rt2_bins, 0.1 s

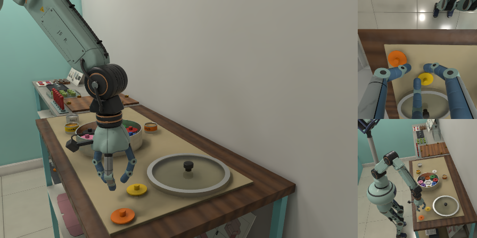R 367 -361 83, 1 1 -100, 50 87 1, 31, tips 0 -24 147, 20 12 146, -21 12 147. Base. Camera 168 -977 444, 51 81 -30, 85 -53 1

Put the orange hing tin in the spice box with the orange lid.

0 127 115 123 128 128 128 198 128 128 128 128 128 128 128 128 128 128 128 128
